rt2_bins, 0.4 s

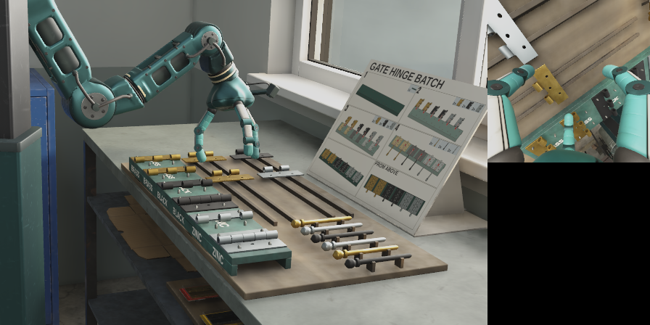R 257 -419 86, -31 -15 -94, -80 57 17, 120, tips 0 -69 153, 59 34 152, -60 35 152. Base. Camera -1248 -491 476, 96 3 -26, 5 -100 5

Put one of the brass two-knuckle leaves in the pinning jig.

0 128 128 125 128 128 128 47 128 128 128 128 128 128 128 128 128 128 128 128
